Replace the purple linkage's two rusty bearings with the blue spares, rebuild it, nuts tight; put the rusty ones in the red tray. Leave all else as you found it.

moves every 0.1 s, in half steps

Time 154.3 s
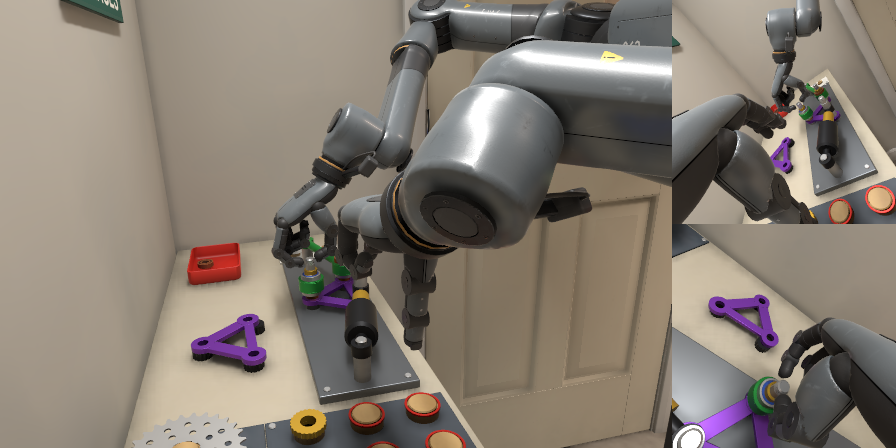C517 R483573436508600497402508480010t517527608i525562609m506544568r487541561e547483512 L508551361487594531536534413096t517513622i529394623m506393625r487460567e600510287

R502454501m500500505r500499504
R509470509497498501500i500502500m500500505r500499504e517478512
R547480556490500505500r500500503
R581482599484500510500m500500502r500500502
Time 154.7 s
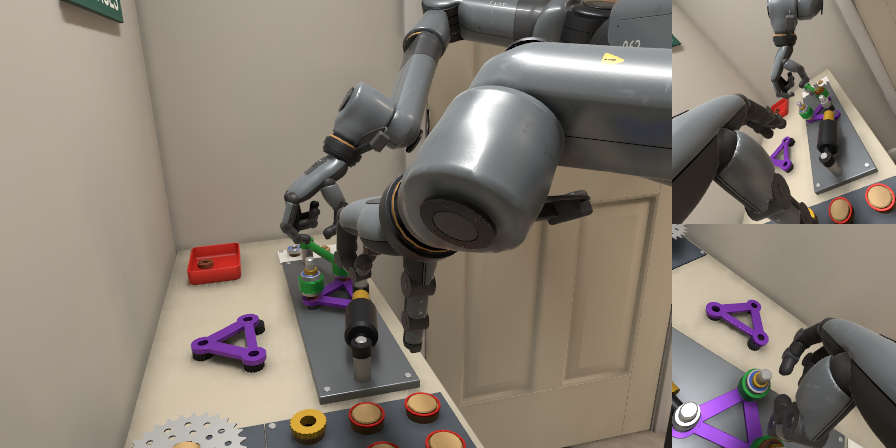C517 R490566444506600493402504479010t517527608i526565609m506543574r487540565e555478518 L507551361487594532536534413096t517513622i529394623m506393625r487460567e600510287

R572504583487500508500
R537524540492500504500r500500501
R509526509
hold
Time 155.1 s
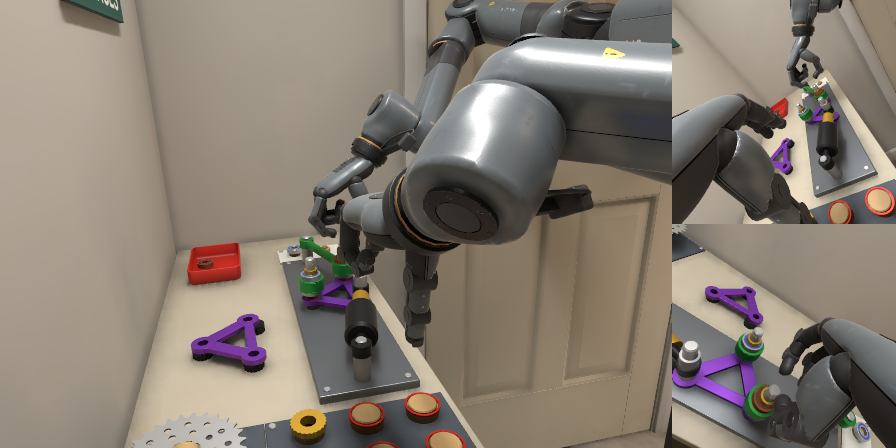C517 R497569452503599488402500479010t517527608i526565609m506543575r487540566e569480529 L508550362487594531536534413096t517513622i529394623m506393625r487460567e600510287

hold
hold
hold
hold
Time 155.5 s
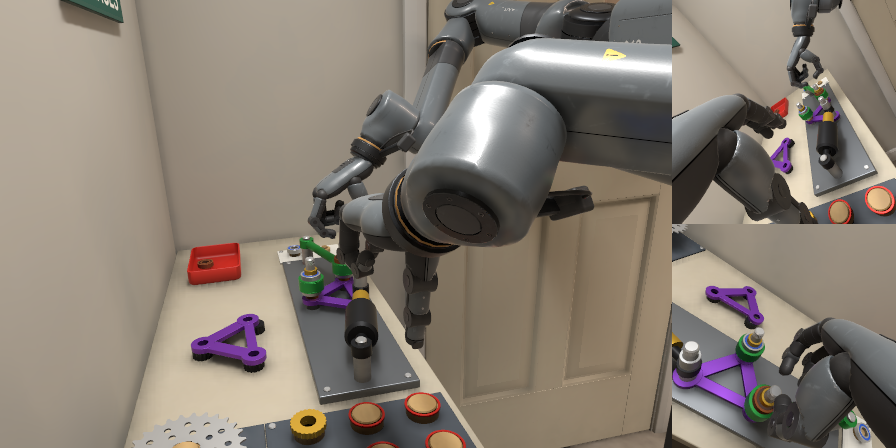C517 R497569452503599488402500479010t517527608i526565609m506543575r487540567e569480528 L508550362487594531536534413096t517513622i529394623m506393625r487460567e600510287

R498500499
R497500501
hold
hold
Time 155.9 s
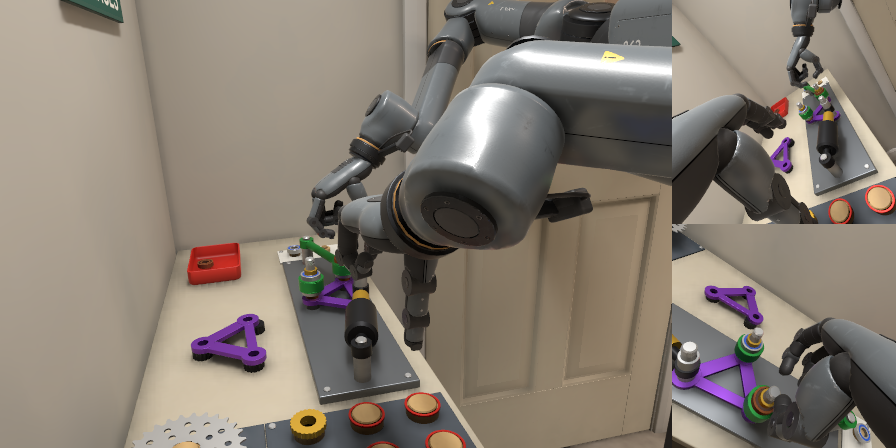C517 R497569453503599488402500479010t517527608i526565609m506543575r487540567e569480528 L508551361487594531536534413096t517513622i529394623m506393625r487460567e600510287

hold
hold
hold
hold
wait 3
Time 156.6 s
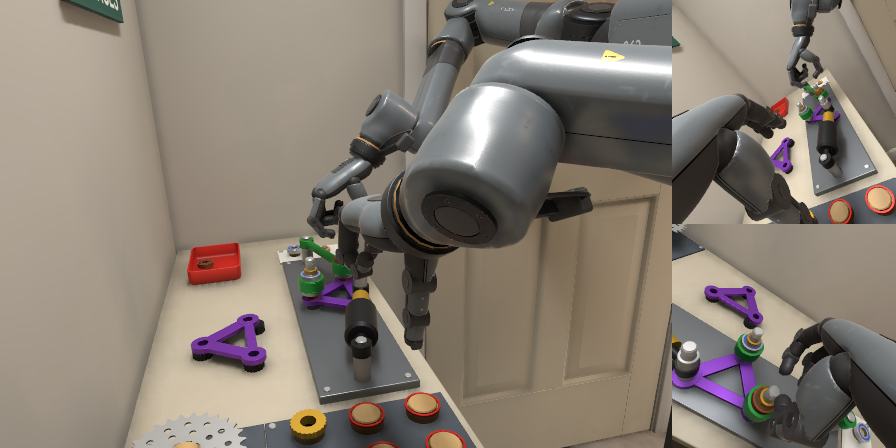C517 R497569453503599488402500479010t517527608i526565609m506543575r487540567e569480528 L508551361487594531536534413096t517513622i529394623m506393625r487460567e600510287

hold
hold
R500526500
R500548500
R500546500
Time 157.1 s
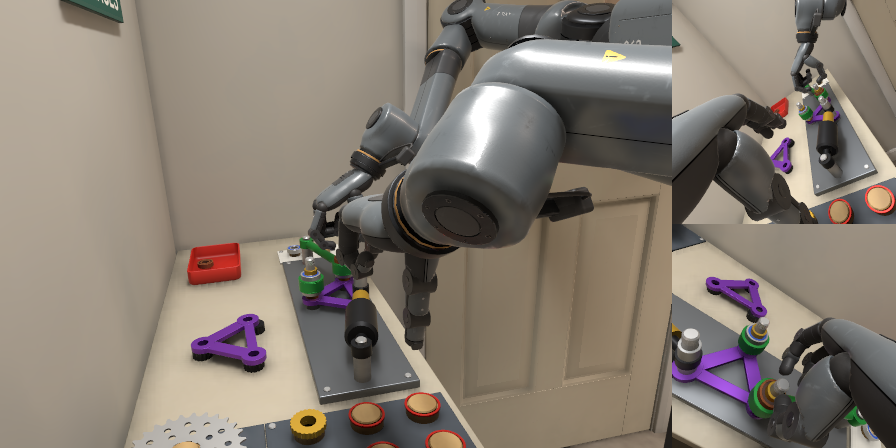C517 R497576453503599488402500479010t517527608i526565609m506543575r487540567e567483528 L508550361487594531536534413096t517513622i529394623m506393625r487460567e600510287

R500532500
R502516501
R502504501t501501500
hold
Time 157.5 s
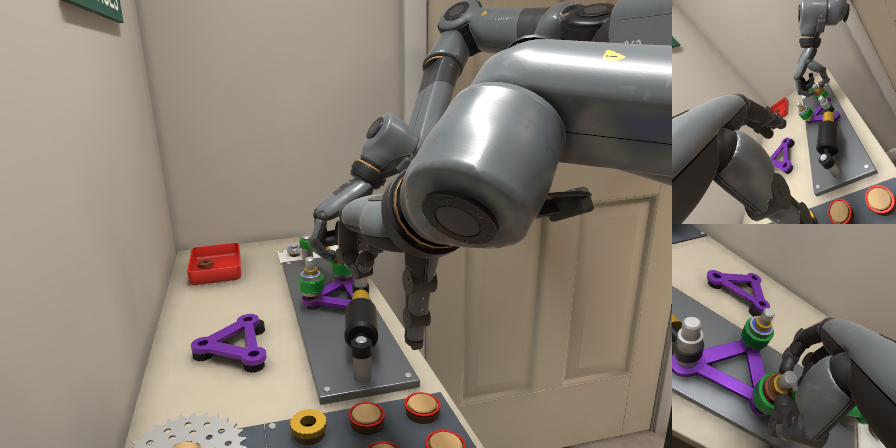C517 R497579453503599488402500479010t517528607i526565609m506543575r487540567e565485528 L508550361487594531536534413096t517513622i529394623m506393625r487460567e600510287

R500502500
hold
hold
Rt500503500i500496500
Rt500504500i499495500
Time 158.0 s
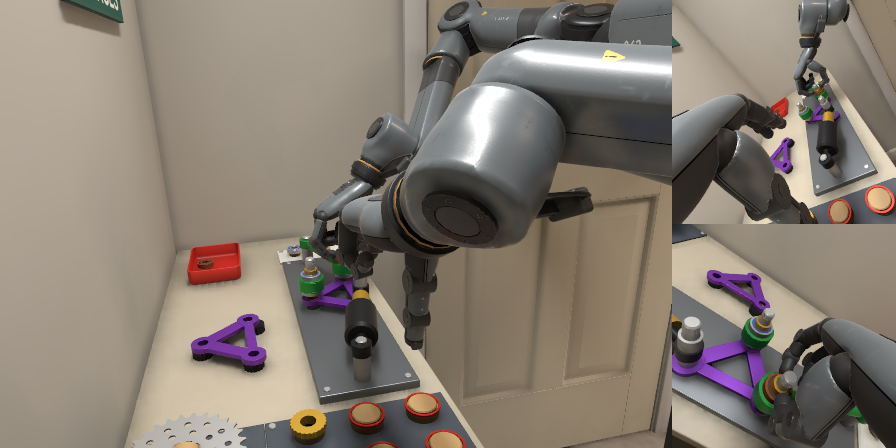C517 R497579453503599488402500479008t517529607i525563609m506543575r487540567e565485528 L508550361487594531536534413096t517513622i529394623m506393625r487460567e600510287

Rt500499500i500495500
Rt500500499i500499499
Rt501503499i500498498m500500498r500500498
Rt501505499i500498498m500500497r500500497
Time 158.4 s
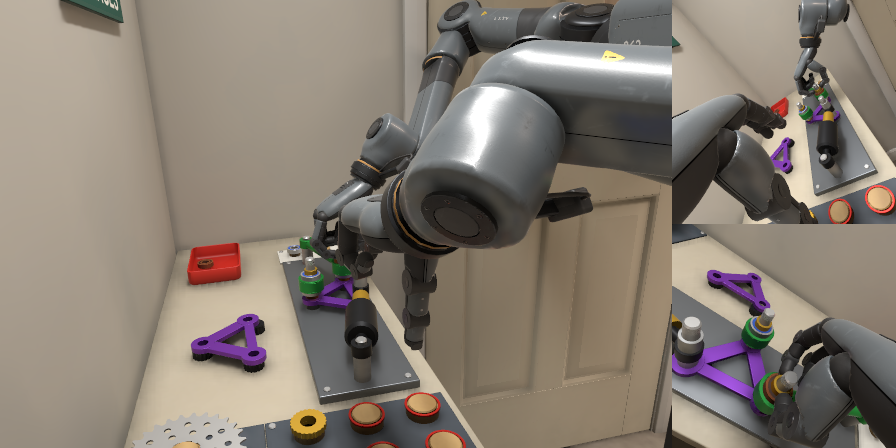C517 R497579453503599488402500479007t517529607i525561608m506543573r487540565e565485528 L508551361487594531536534413096t517513622i529394623m506393625r487460567e600510287

Rt501505499i500497499m500500497
Ri500496499m500500497r500500497
Rm500500497r500500497
Rm500500497r500500497
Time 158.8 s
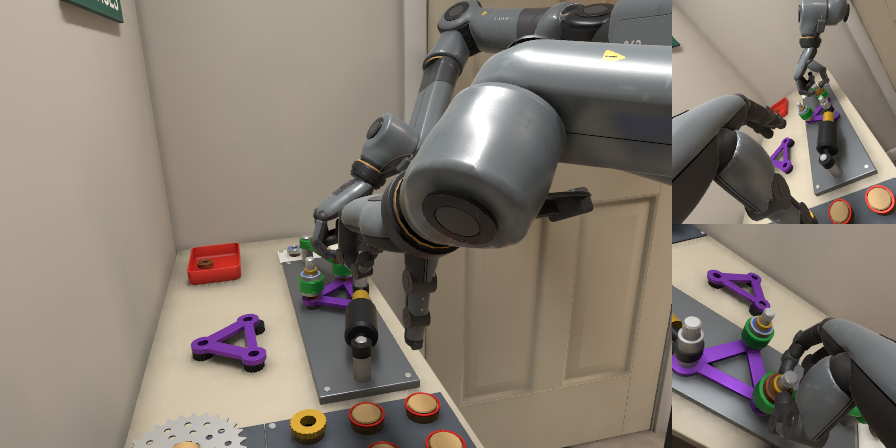C517 R497579453503599488402500479007t517529607i525561609m506544569r487540562e565485528 L508550361487594531536534413096t517513622i529394623m506393625r487460567e600510287

Rm500500497r500500497
hold
Rm500500497r500501497
hold
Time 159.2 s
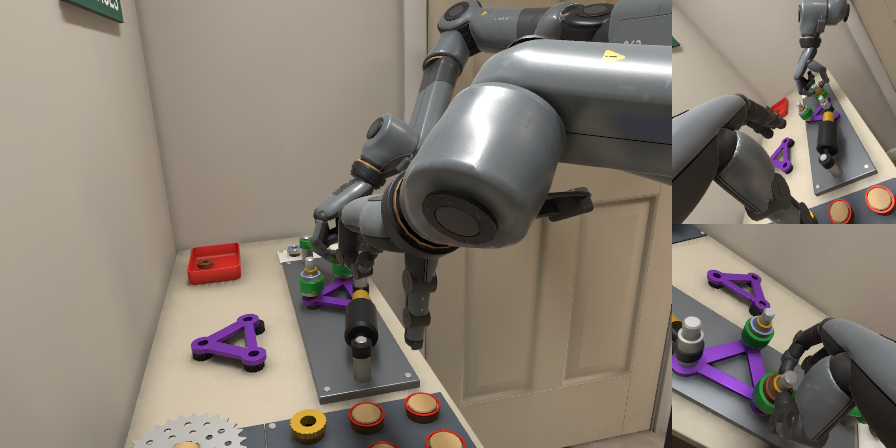C517 R497579453503599488402500479007t517529607i525561609m506544566r487541558e565485528 L508550361487594531536534413096t517513622i529394623m506393625r487460567e600510287

hold
R500486500m500501498r500501499
R500472500
R500462500r500501499
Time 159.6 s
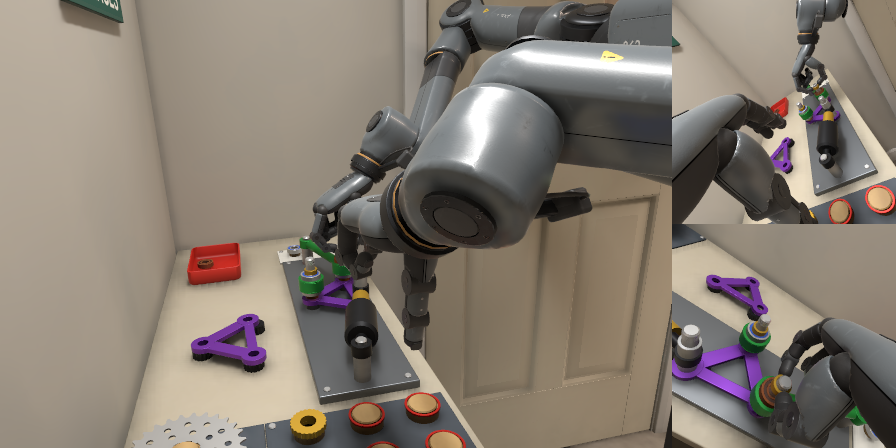C517 R497575453503599488402500479007t517529607i525561609m506545564r487542557e567484528 L508551361487594531536534413096t517513622i529394623m506393625r487460567e600510287

R500458500t501502500i500498499m500500501r500500501e514474503
R501464498m500500503r500500502
R487472496r500499503
R422478482m500500503r500499503 L500500500
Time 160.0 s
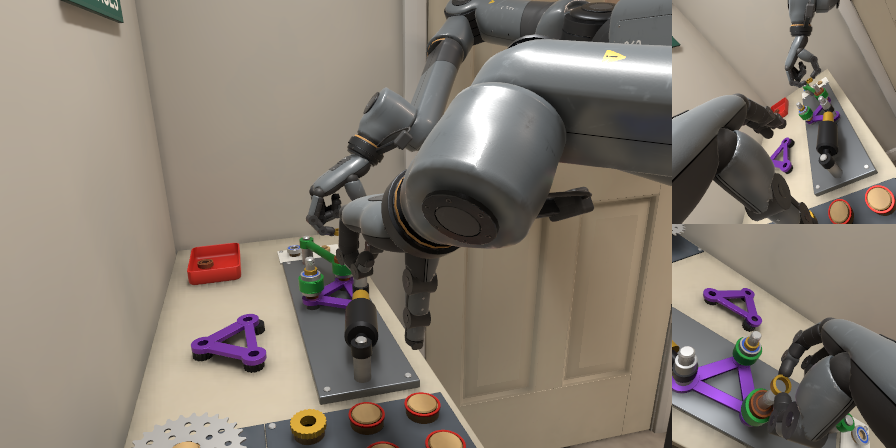C517 R494567452503599488402500479008t517529608i525561609m506544566r487542559e568480528 L508550361487594531536534413096t517513622i529394623m506393625r487460567e600510287

R356480469e406492435
R348488464e403494424
R372500468e420500425
R401522475t500504499i500497499e437520437
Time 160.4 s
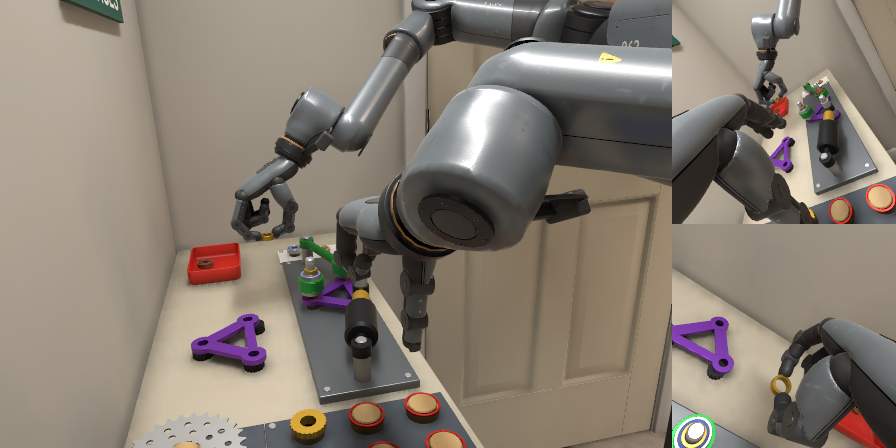C517 R463567444504599488402501479008t517529608i525561609m506544568r487541561e549479513 L507551361487594531536534413096t517513622i529394623m506393625r487460567e600510287

R425548484t500504498m500500499r500501499e447538444
R458582494i500496498m500500498r500501498
R484606499t501505498m500500497r500501498
R497604501r500501498
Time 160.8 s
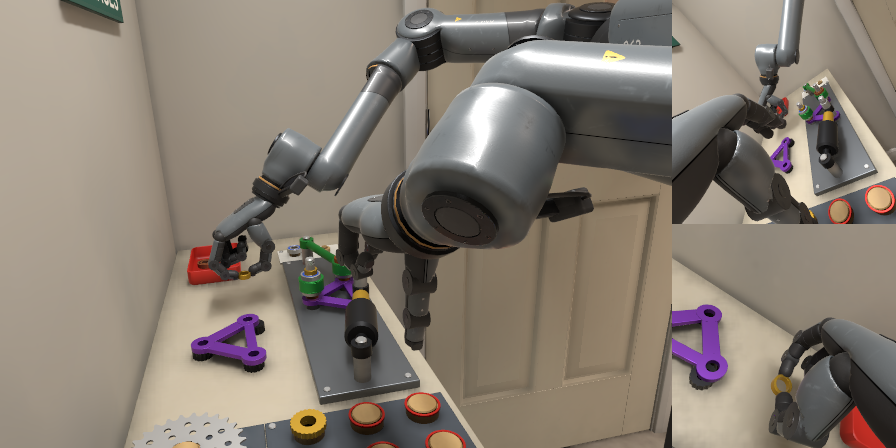C517 R456585442504599488402501479007t517530607i525561609m506544566r487542559e540490503 L508551361487594531536534413096t517513622i529394623m506393625r487460567e600510287

R501586503m500500498r500501498
R504560501
R502538501t501504499i500496499
R500518500t501502499i500498499m500500501r500499501
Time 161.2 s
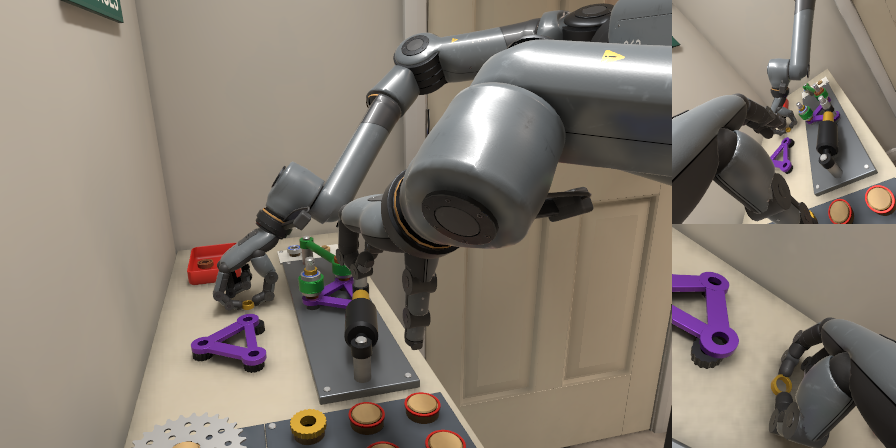C517 R456596443503599488402500479007t517530607i525561609m506544564r486543557e539501502 L508551361487594531536534413096t517513622i529394623m506393625r487460567e600510287

Rm500500502r500499502
Rm500500503r500499503
Rm500500503
hold
hold
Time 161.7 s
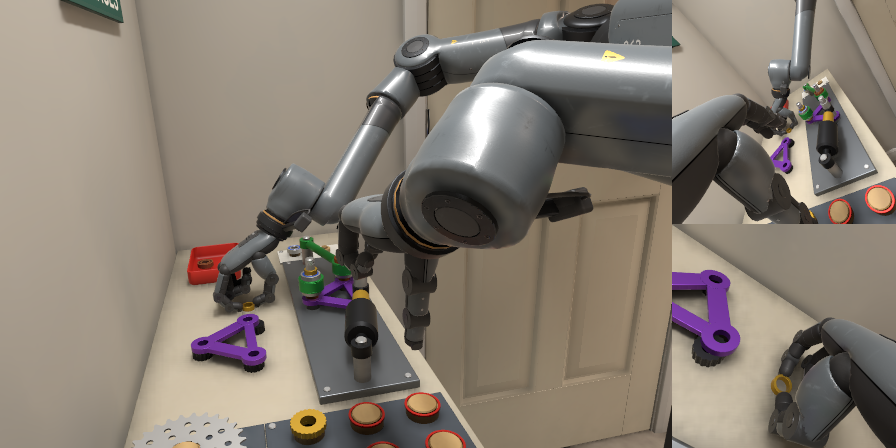C517 R456597443503599488402500479007t517529607i525562609m506544568r487542560e539502502 L508551361487594531536534413096t517513622i529394623m506393625r487460567e600510287

hold
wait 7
Rt501501500i500499500 L506506527498492499500
R501498498t500501500i500499500 L511512556498484499500
R500496500t500499500i500501500 L515516581496478499500
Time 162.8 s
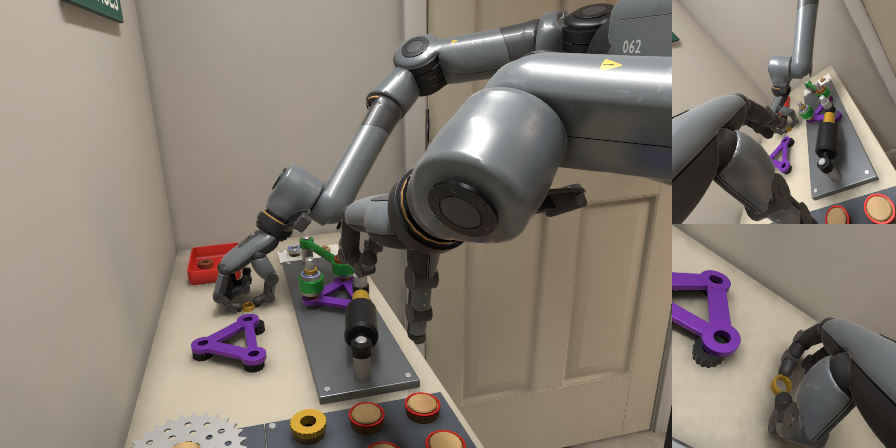C517 R456597442503599488402500479008t517529607i525562609m506544568r487542560e539501502 L509552367486594530541533415096t517513622i529394623m506393625r487460567e600509287

R500494500t500498500i500502500 L515516594496476499500
R502476501t500497500i500502500e499474502 L516514598498476499500
R502452501t500497500i500503500 L517514596497476501500
R500428500t500496500i500506500m500500502r500499502 L520516597497476501500
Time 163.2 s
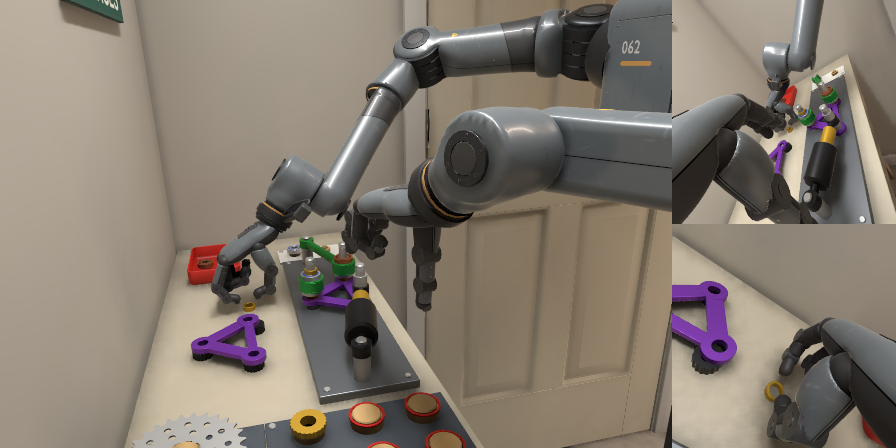C517 R456591443503599488402500479012t517526607i526565609m506544568r487542560e540496502 L512555388483595525556530423096t517513622i529394623m506393625r487460567e593516291

R500404500m500499504r500499504 L520516604498474499500
R502396501m500499505r500499505 L520516610498470499500
R502412501m500500504e511438504 L519516614498470499500
R516438503501490498500r500500503 L517516602498472499500
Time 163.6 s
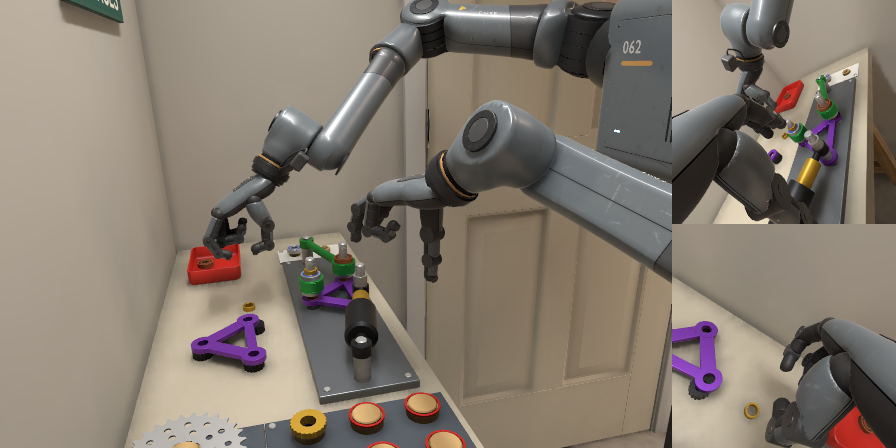C517 R456570443502599488402500479017t517523607i526570609m506543573r487541565e543483505 L516559412480596520571528436096t517513622i529394623m506393625r487460567e583539308

R544462508500468500500m500500502 L513514580497478501500
R569478514500454500500m500500501e537452529 L512510565497484501500
R577480517500450500500 L512508559498486499500
R577486515501448498500e539472530 L512516559498486499500
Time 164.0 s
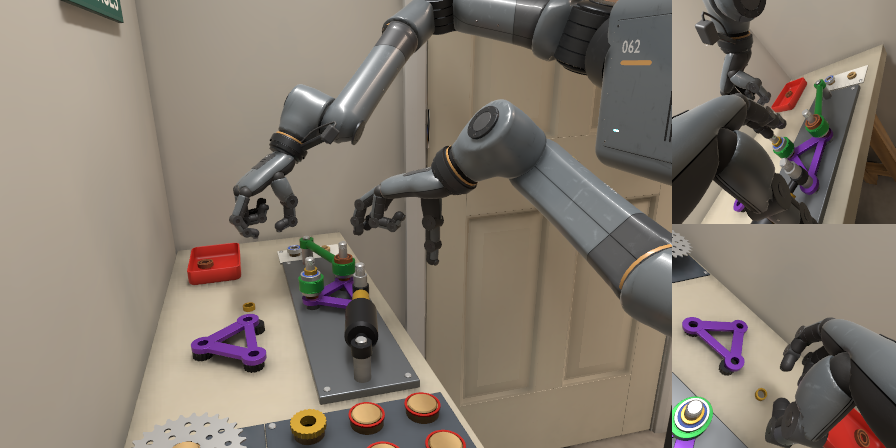C517 R469564446505599489413499451017t517523607i526570609m506544575r487541567e550473511 L518561428478596515580527446096t517513622i529394623m506393625r487460567e576548325

R580498514501444498500e541508543 L511526563498484499500
R582502514501442498500e539526547 L508532564500484500500
R587506518501440498500 L507540542500490500500
R587510516498440499500 L505544516
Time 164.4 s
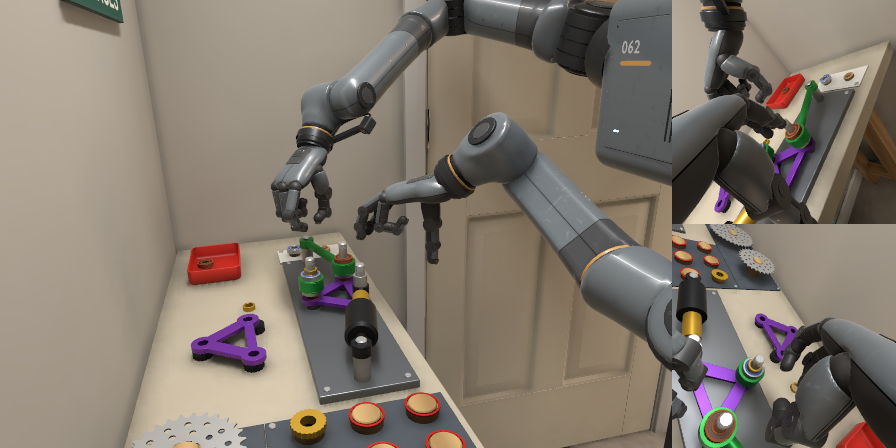C517 R487564450510599493441500420017t517523607i526570609m506544575r487541567e559476521 L520568440477597512585526455096t517513622i529394623m506393625r487460567e574553338

R566522509498454499500 L502528501
R537532504501472498500
R514526503
L497500501501500498500
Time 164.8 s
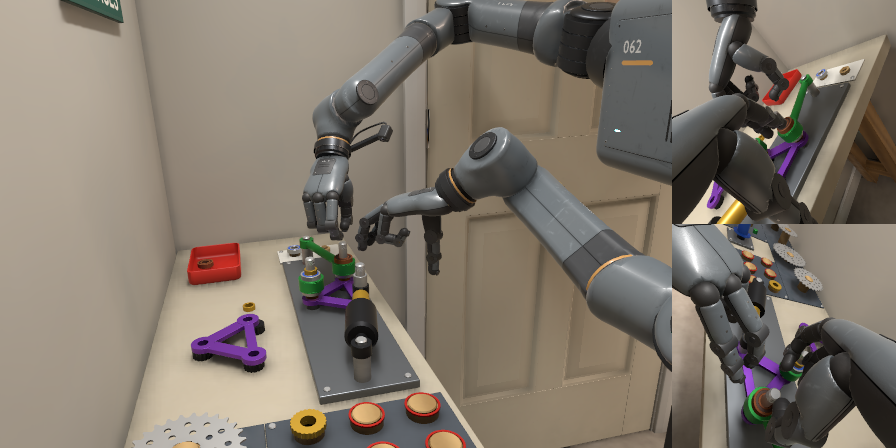C517 R496569451511599495461500408017t517523607i526570609m506544575r487541567e561479524 L521572440477597512585526455096t517513622i529394623m506393625r487460567e575554338

R500500500500500500500
hold
hold
hold
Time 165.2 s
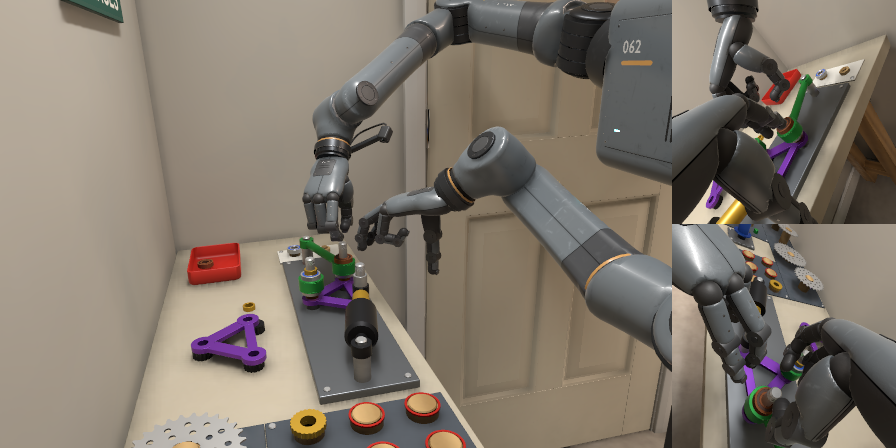C517 R497569451511599495461500408017t517523607i526570609m506544575r487541567e561479524 L521572440477597512586526455096t517513622i529394623m506393625r487460567e575554338

hold
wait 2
R500500500
hold
hold
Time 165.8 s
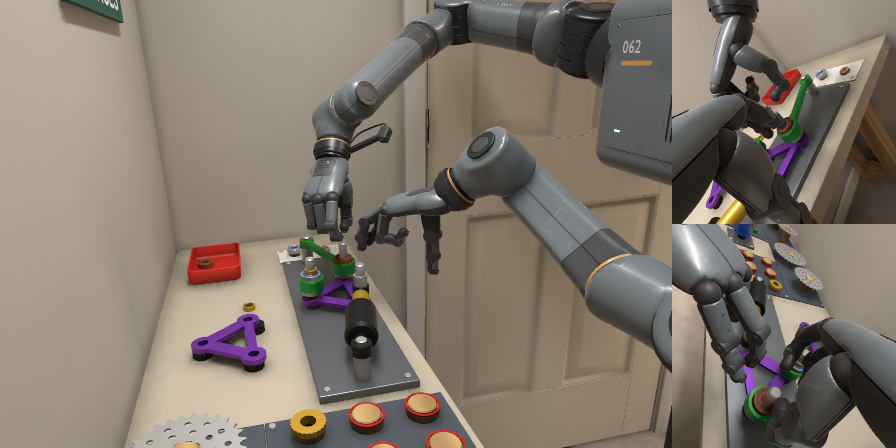C517 R496569452511599495461500408017t517523607i526570609m506544575r487541567e561479524 L521572440477597512585526455096t517513622i529394623m506393625r487460567e575554338

hold
L490520505
L480538510
L477540511
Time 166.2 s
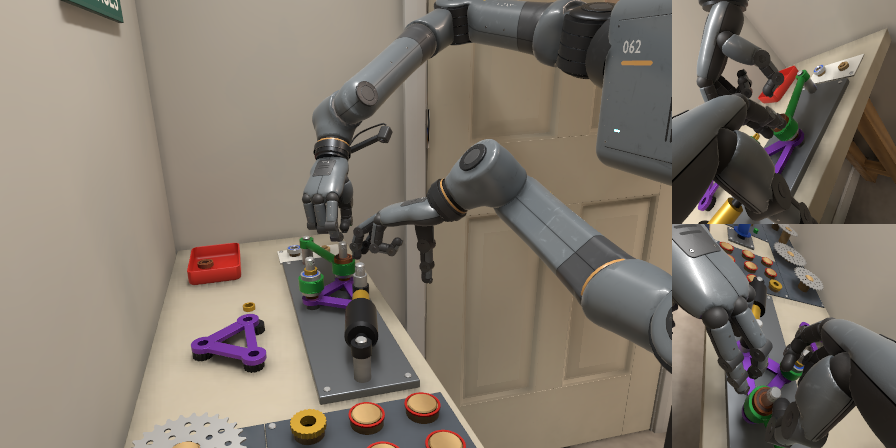C517 R496569452511599495461500408017t517523607i526570609m506544575r487541567e561479524 L518577442478597512585525455096t517513622i529394623m506393625r487460567e576555339

L480530510
L485520508
L492512504
L492516504
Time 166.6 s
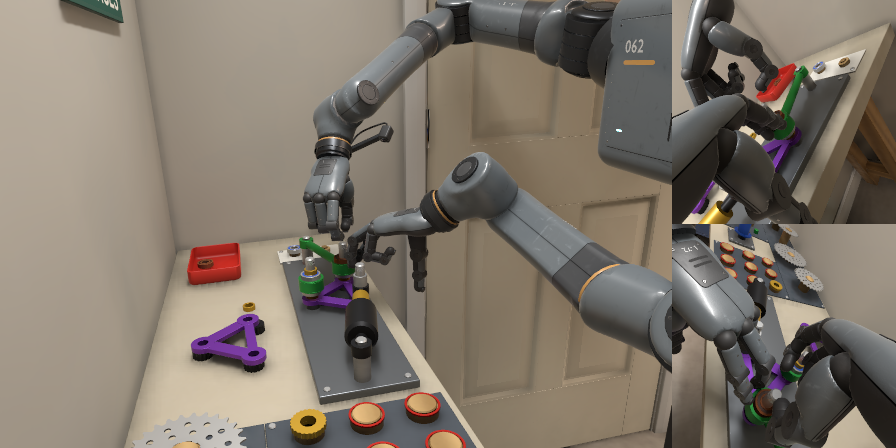C517 R497569451511599495461500408017t517523607i526570609m506544575r487541567e561479524 L516580442476596513585527455096t517513622i529395624m506397625r487460567e576555341

L492516506i500498499m500495499
hold
Li500496498m500493499
Lm500492500e491494501
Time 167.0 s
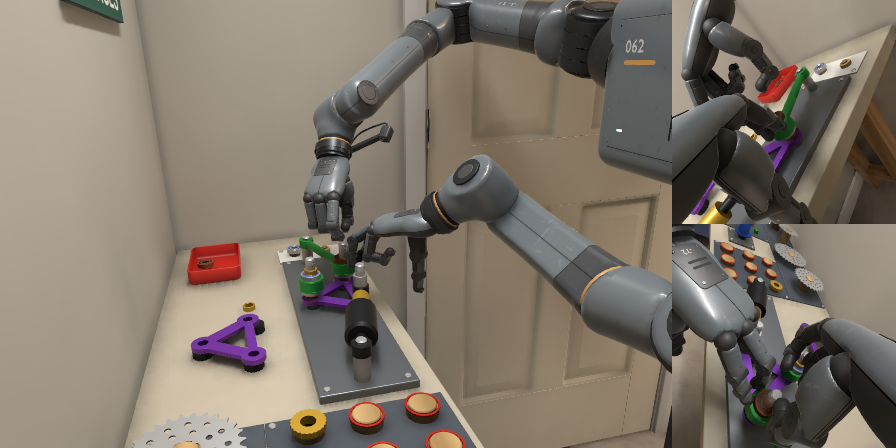C517 R497569451511599495461500408017t517523607i526570609m506544575r487541567e561479524 L515580443475596513585528456096t517513622i529397625m506398624r487460567e576556341

R496502505 Li501494498m500490500
Li501493497m500490499
Li501493497m500489499
R496504501 Lm500489498
Li501493497m500488498
